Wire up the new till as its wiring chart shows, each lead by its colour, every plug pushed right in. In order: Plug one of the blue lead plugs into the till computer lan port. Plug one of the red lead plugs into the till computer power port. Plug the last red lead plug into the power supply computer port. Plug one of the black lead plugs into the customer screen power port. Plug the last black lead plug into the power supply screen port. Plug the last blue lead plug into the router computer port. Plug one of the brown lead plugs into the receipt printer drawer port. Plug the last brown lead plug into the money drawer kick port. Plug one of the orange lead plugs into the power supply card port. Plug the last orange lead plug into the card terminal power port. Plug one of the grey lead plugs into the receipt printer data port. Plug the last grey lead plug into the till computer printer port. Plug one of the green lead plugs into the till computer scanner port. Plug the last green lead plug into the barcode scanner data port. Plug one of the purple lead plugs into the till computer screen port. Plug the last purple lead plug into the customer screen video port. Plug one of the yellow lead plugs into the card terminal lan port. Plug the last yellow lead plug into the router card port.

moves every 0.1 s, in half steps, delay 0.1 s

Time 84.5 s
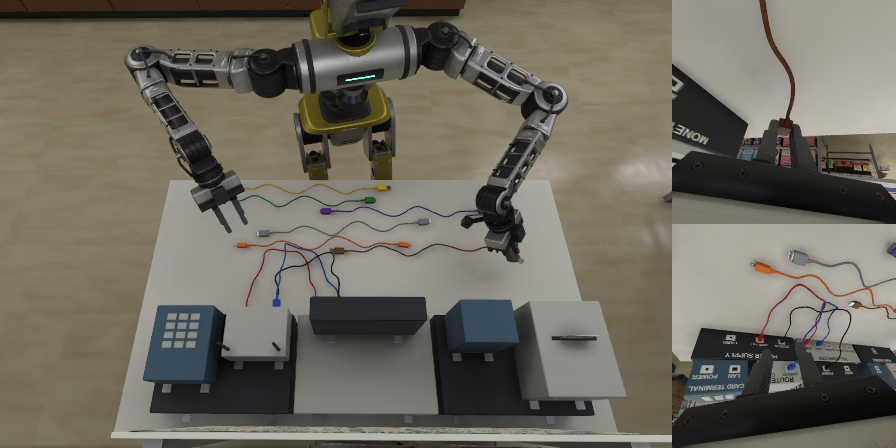C563 R437721360531581450585500553033e381675448 L616746351548582468555500583017e627687429

L533472459500564500500e523474537
Re501498498 L529464463500564500500
L525458466500564500500
L523456465498564499500
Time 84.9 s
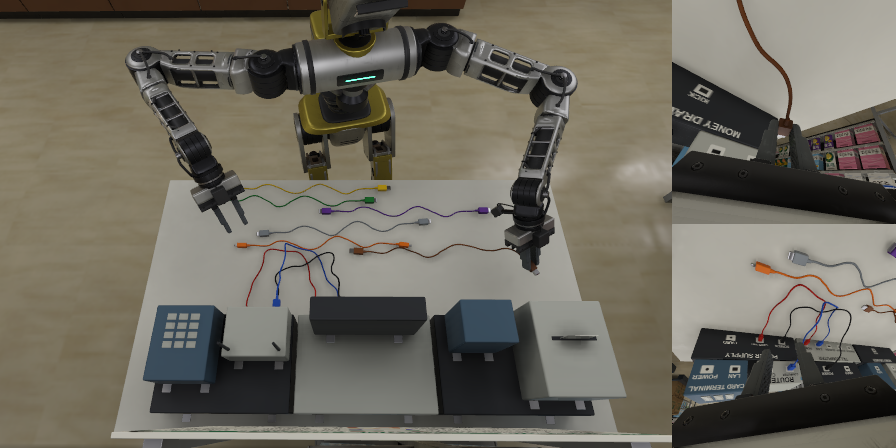C563 R437720360531581450585500553033e381676448 L624738341525582448590500543017e631682436

L522460459498560499500
L518472440498548499500
L513490425501536498500
L504506432501520498500
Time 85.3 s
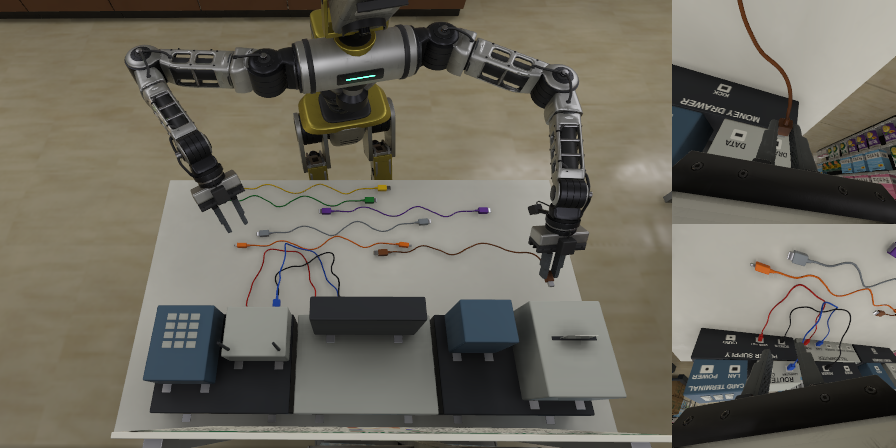C563 R437721360531581450585500553033e381675448 L628731330502581442600501505017e631680435

L501510451
L500508475
hold
hold
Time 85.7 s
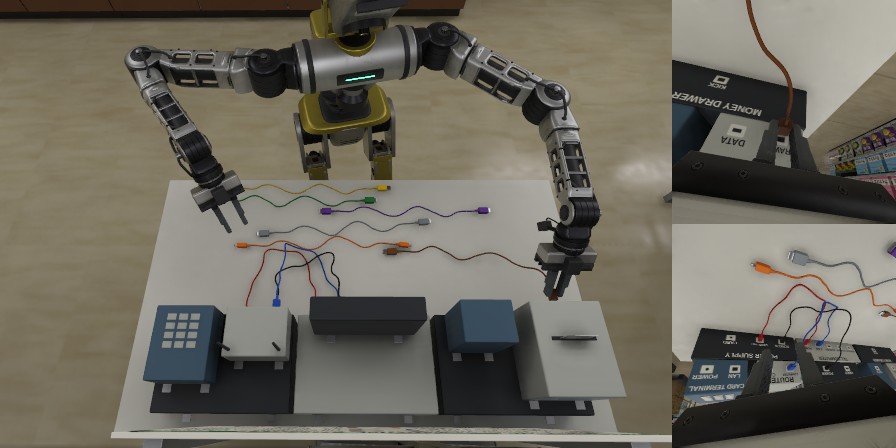C563 R437721360531581450585500553033e381675448 L629732321500582442600500500017e624682425

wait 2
L501500498
L504500493
L503500490
L501500489
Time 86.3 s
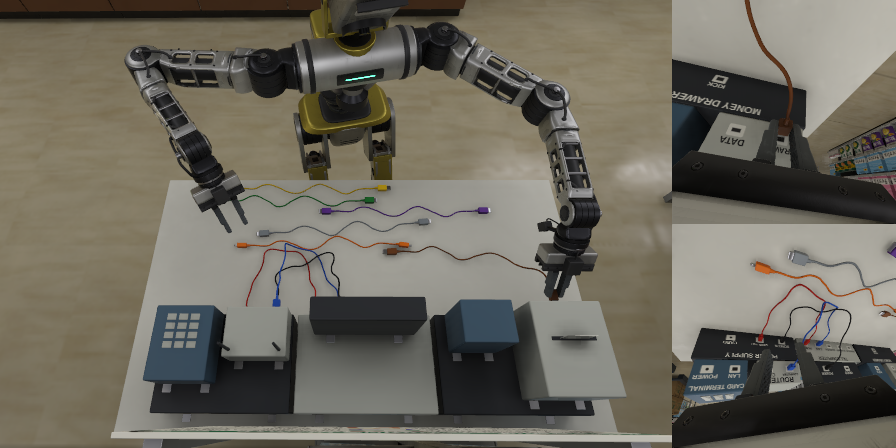C563 R437721360531581450585500553033e381675448 L629732320500582442600500500017e624682424

L499498488
L499498488
L501500489
L501500489
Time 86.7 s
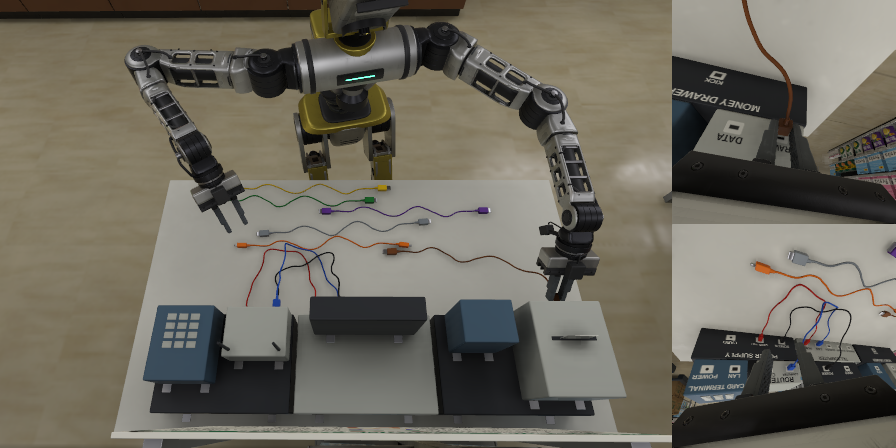C563 R437721360531581450585500553033e381675448 L629732318500582442600500500017e622682421

L499500488
L499500488
L500502487
L501502485498500499500
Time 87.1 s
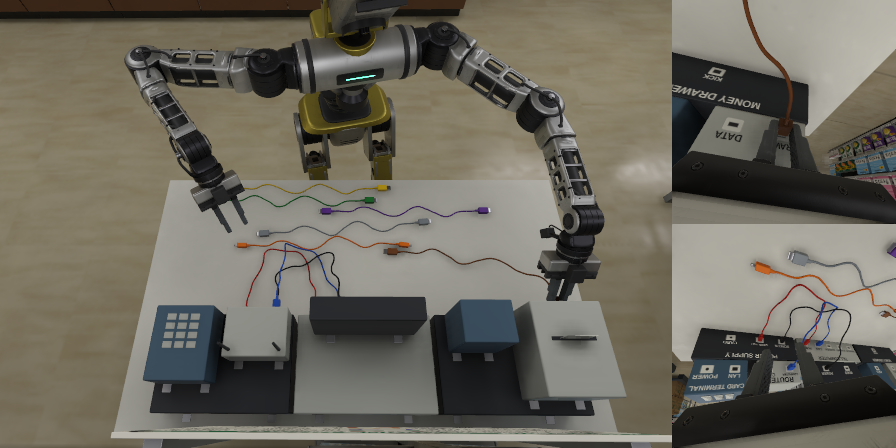C563 R437721360531581450585500553033e381675448 L629732316500582442600500500017e620683419

L501502485
L500502482
L501502480
L500502482496498500500
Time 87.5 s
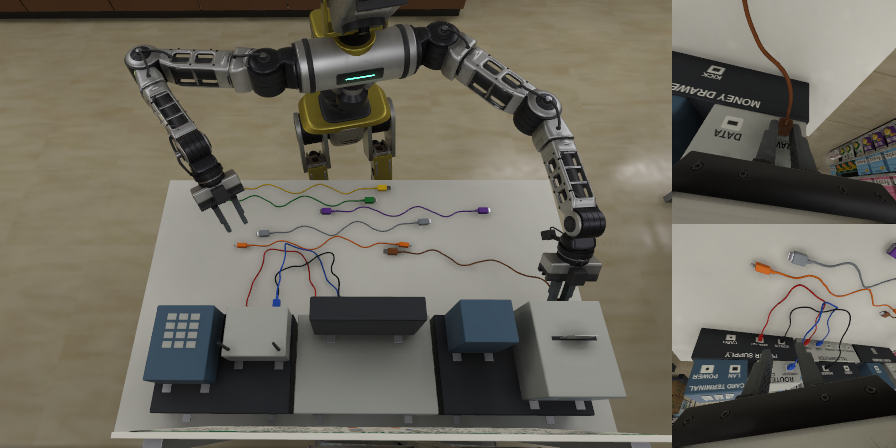C563 R437720360531581450585501553033e381675448 L629732315500582443600500499017e618683417

L501502489
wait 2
L500502487
L501502485494500499500
L500500482
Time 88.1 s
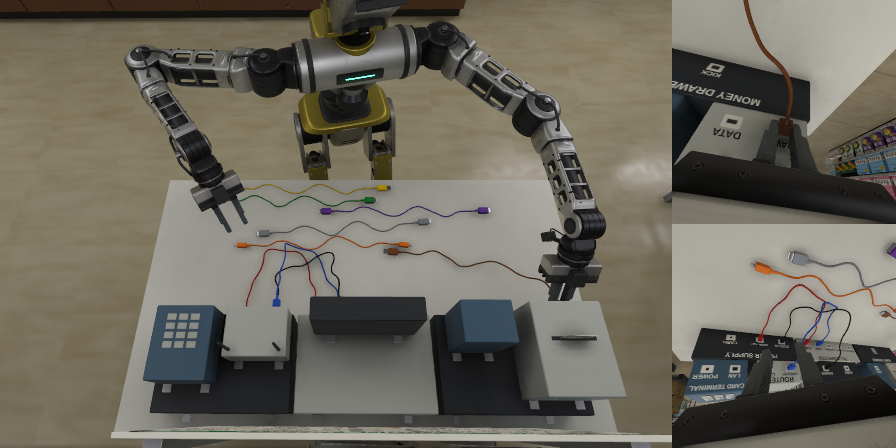C563 R437720360531581450585501553033e381675448 L629732314500582443600500500017e617683416

hold
hold
L503500490
L501500498494498499516
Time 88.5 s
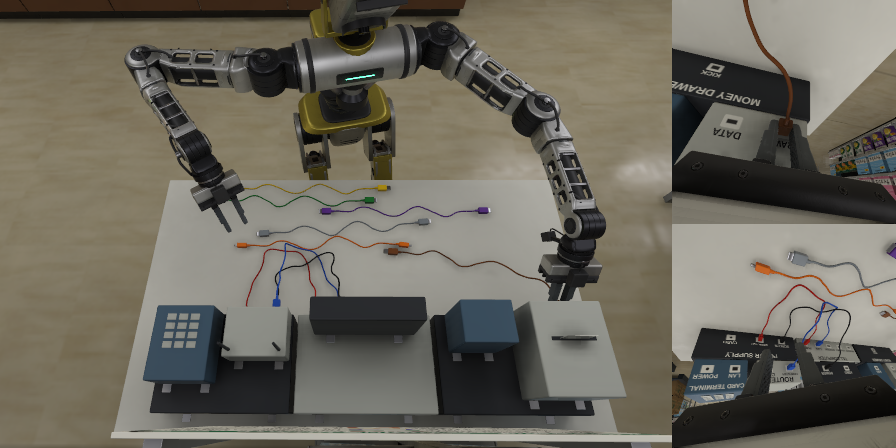C563 R437720360531581450585501553033e381675448 L629732314500582443600500500017e617683416

L501500498
hold
L502500501
L501498503
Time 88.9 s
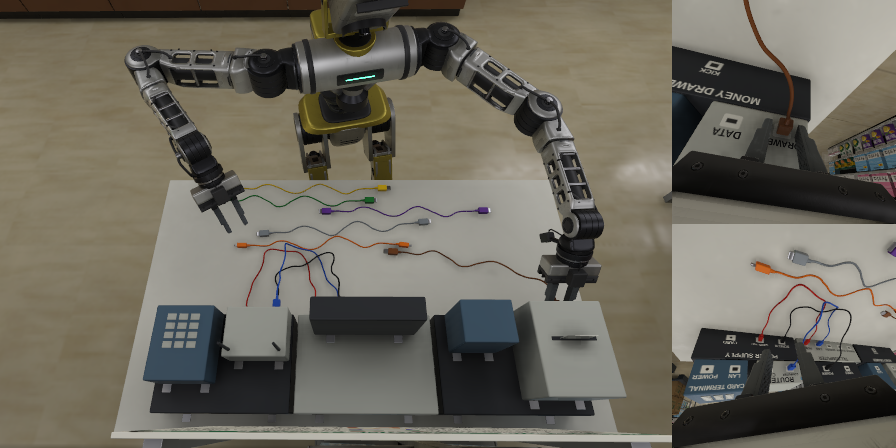C563 R437721360531581450585500553033e381675448 L629732313501581441600500501033e619683417

L501484516
L497468535500504500500
L493458564500518500500
L483464584500532500500
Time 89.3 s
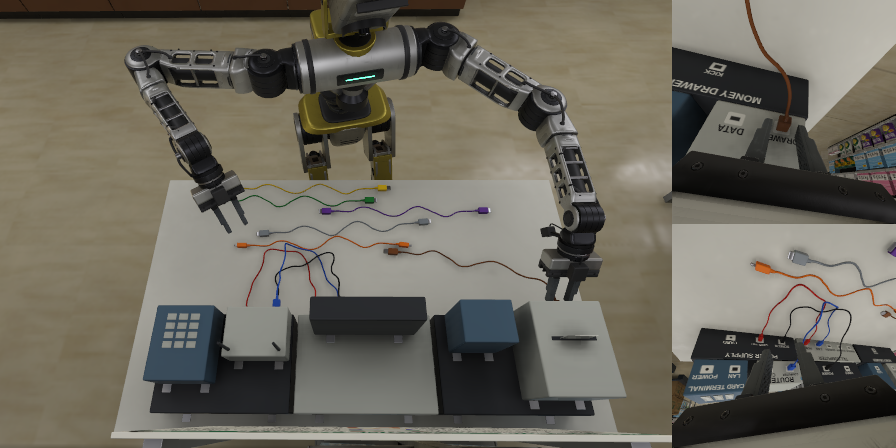C563 R437721360531581450585500553033e381675448 L629729317500580440600499500033e622682422

L447486578500544500500e542494570
L405512563501554498500e524502544
Re500496500 L383526549501556498500e511510522
L379532545501554498500e503514511
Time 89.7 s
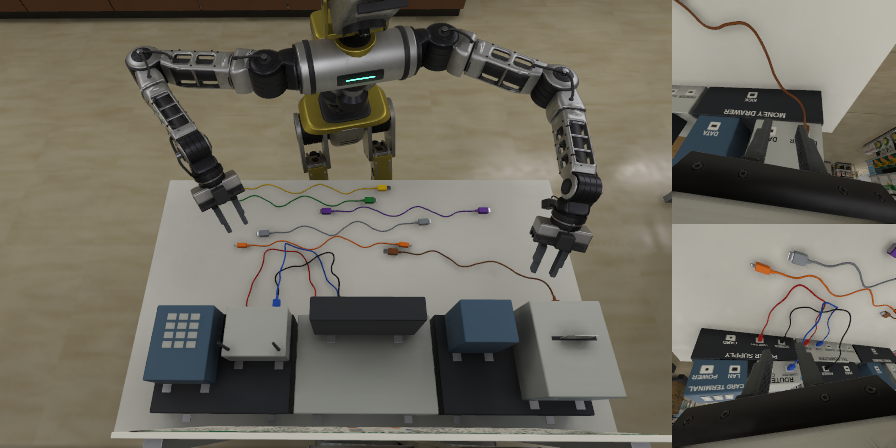C563 R437721360531581450585501553033e381676448 L621725332486580442597499475033e632681437

L378532542500554500500e498516499
L376532541502552501500e494516490
L378532542503552499500e490516481
L381530541501552498500e485514472
